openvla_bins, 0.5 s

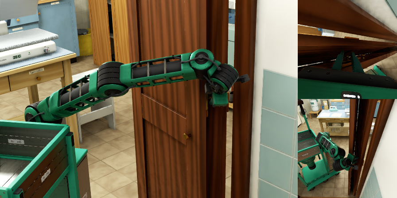R 238 -7 1863, -2 23 97, 7 97 -23, 29. Camera 1795, -4 -92 -38

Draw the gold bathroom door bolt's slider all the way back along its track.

128 128 128 128 128 128 0
